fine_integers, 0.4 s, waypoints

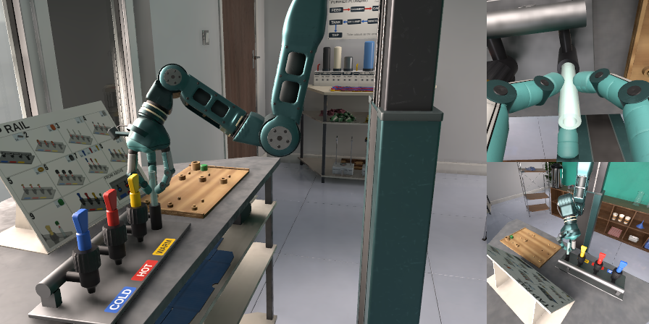R 417 81 114, 1 -2 -100, -63 -78 1, 10, tips 0 -13 152, 12 7 152, -11 6 152. Base. Camera 43 930 439, 18 -94 -29, -98 -18 -3
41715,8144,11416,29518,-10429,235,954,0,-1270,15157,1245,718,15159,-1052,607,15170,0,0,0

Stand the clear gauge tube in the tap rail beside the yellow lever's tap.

41708,8143,11309,29489,-10423,146,1123,0,-1377,15164,1351,723,15164,-1159,612,15177,0,0,-1
